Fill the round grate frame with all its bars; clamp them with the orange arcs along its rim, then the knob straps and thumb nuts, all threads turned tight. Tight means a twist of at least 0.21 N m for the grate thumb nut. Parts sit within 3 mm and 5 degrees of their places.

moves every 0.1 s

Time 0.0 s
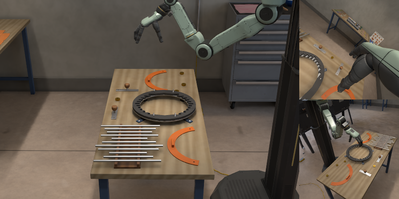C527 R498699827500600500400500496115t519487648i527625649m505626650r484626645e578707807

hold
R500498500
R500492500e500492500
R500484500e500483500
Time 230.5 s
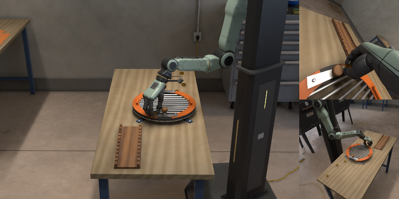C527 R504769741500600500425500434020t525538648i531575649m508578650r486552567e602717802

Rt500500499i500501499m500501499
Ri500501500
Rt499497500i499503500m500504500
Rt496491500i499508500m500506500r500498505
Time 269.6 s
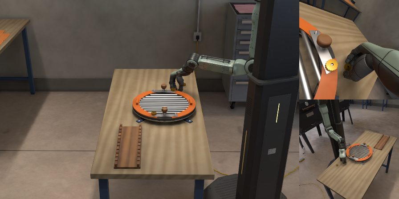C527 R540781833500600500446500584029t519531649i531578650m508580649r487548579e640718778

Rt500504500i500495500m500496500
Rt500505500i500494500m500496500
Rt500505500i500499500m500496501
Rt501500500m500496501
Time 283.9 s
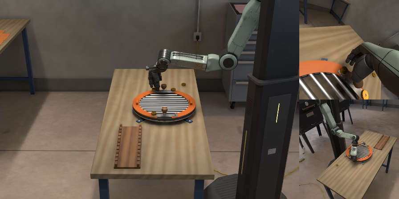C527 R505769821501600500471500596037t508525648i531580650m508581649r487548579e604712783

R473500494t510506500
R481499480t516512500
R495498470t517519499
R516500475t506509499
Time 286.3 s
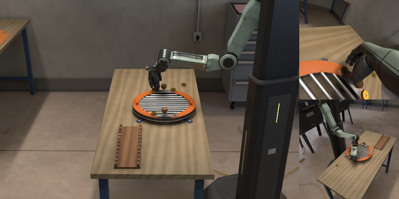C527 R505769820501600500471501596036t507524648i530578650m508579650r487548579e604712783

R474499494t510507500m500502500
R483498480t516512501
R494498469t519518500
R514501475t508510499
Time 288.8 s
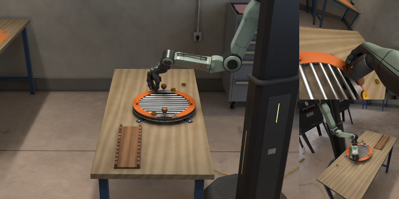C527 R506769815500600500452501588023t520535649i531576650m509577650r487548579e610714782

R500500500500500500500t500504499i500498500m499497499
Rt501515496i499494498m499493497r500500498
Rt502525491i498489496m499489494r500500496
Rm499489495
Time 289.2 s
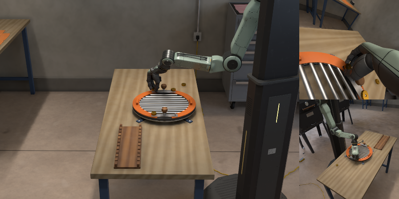C527 R506769815500600500452500588019t520537648i530575649m508575649r487548576e610714782

R500499500500501500500t502523493i499489497m500488496r500500497
R500499500500507500500t503525491i498488496m500487495r500500497
R500499500500514500500t503527491i498487496m500486495r500500497
R500499500500516500500t503524492i498489496m499487495r500501497
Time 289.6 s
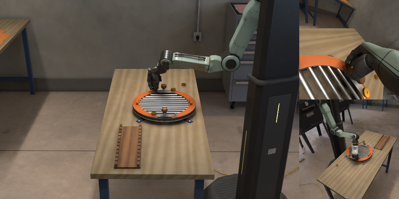C527 R505769815500600500464500593019t518537648i531574649m508576650r487548573e607713781

R500499500500517500500t503520494i498491497m499489496r500501497
R500499501500517500500t505521493i498490497m499488495r500501497
R501499501500517499500t506524492i498489496m500487494r500501497
R501499501500517499500t506526491i498489496m500486494
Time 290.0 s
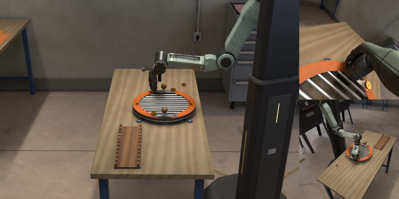C527 R505769815500600500489500599018t517537648i531573649m508575650r487550569e600711781

R501499500500517500500i497488496r500501498
R501499500500516500500t508527491m499486494r500502499
R501499500500516499500
R501499500500517499500
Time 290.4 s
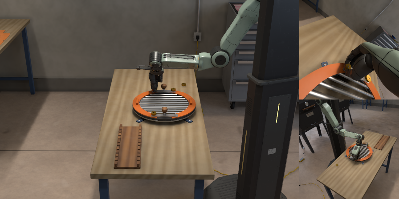C527 R505769815500600500510500599018t515538648i531573649m508576650r487552567e592707780

R501500500500517500500
R501500500500517500500t511527490
R501499500500517499500
R501499500499518499500
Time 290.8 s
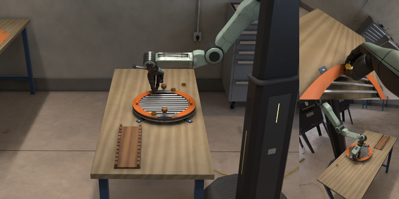C527 R505769815500600500537499593018t514538648i531574649m508575650r487552567e584702781

R501499500499517500500t513527491
R501499500500510500500
Rt515527490i497486495
hold
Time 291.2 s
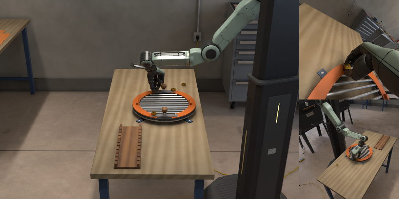C527 R506769815501600500548499588017t516538648i531575650m508573649r487552567e579699781

hold
Rt510521493i498489496m499492496
Rt504507499i499496499m500497499
R498500501t500499500i499500500m501500500
Ri500501500m500501500
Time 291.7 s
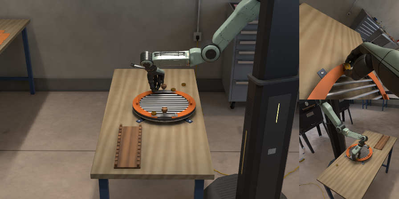C527 R506769815501600500548499588019t515537648i531576650m508573649r487552567e579699781

R498500501t501500500
Rt501500500i500501500m500501500
Rt501498500i500503500m500503500
Rt503494500i500506500m500508500r500498503
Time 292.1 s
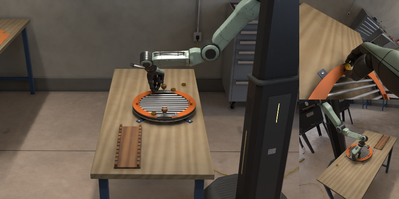C527 R505769815501600500549500587023t515534648i531578650m508576649r487552567e579699781

Rt505491500i500506500m500510500r500497507
Rt503494500r500497508
Rt502498500m500502500r500499507
Rr500500505
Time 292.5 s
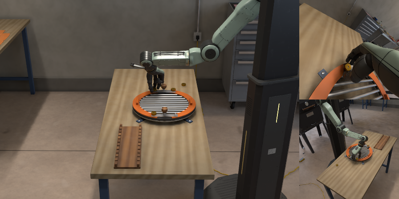C527 R505769815500600500549500587038t519527648i531584650m508585649r487549576e579699782

Rr500500503
Rm500500501r500500502
hold
hold
R500500500500498500500t500502501i500497500m500497500
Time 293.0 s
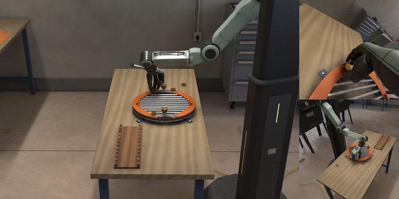C527 R505769815500600500548500588038t519528648i531584650m508585650r487549579e579699781

R500500500500494500500t500504501m500496500
R501500499500489500500t501500500i500499500m500499499
R501499499500486500500t501507499i500496500m500496499r500500499
R500499500500484500500t500502500i500499500m500499500r500499500
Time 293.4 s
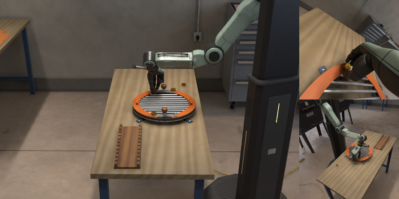C527 R505769815501600500532500595029t520532648i531580650m508580649r487549579e584702781

R500500500500483501500
R501501500500483500500r500500501
R501500500500483500500
R500499500500482501500
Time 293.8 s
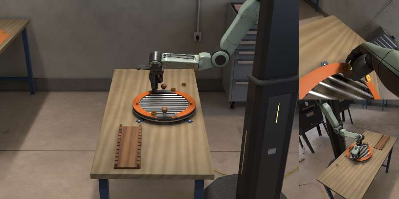C527 R505769815501600500506500600029t520532649i531580650m508580650r487548580e592707780

R500500500500482501500
R500500500500483500500
R501500500500483500500
R501500500500483500500
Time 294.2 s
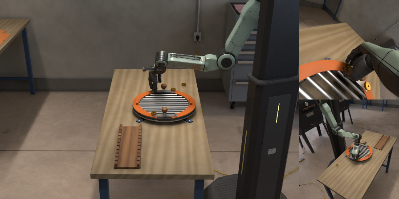C527 R505769815501600500482500598030t520532649i531580650m508580650r487548580e601711781

R500501500500483501500
R500500500500483501500
R501500500500485500500
R501500501500489500500
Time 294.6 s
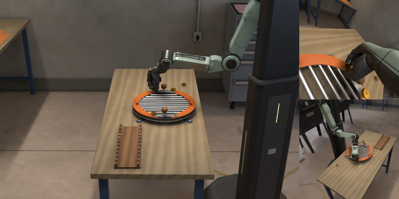C527 R506769815501600500456500590030t520532649i531580650m508580650r487548580e608713781

R500500500500492500500
hold
hold
hold
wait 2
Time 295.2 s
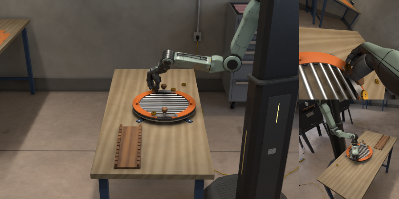C527 R506769815501600500452500588030t520532649i531580650m508580650r487548580e609714781

R500500500499500501500t500504500i500496500m500497500
Rt500506500i500495500m500495500
Ri500495500m500495500
Rt500502500i500495500m500495500
Rt500506498i500497499m500497499
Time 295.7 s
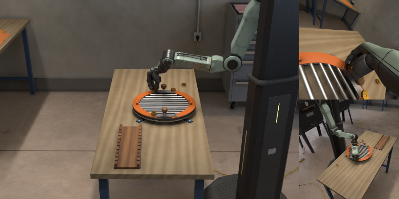C527 R505769815500600500452500588021t520535649i531575650m508576651r487548580e610714782

Rt501517495i499493498m500493497r500500497
Rt502527490i498488495m500488494r500500496
R500500500500501500500t503529489i498487495m499487494
R500500501500507500500i498486495m499486494r500500497
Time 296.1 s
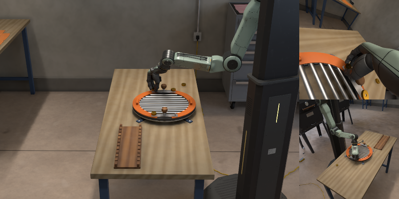C527 R506769815500600499454500589018t520538648i531574649m508575649r487549576e610714782

R500499501500513500500t503528490r500500497
R500499501500516500500r500500497
R500499501500517500500r500501497
R500499501500517500500i497488496r500501497
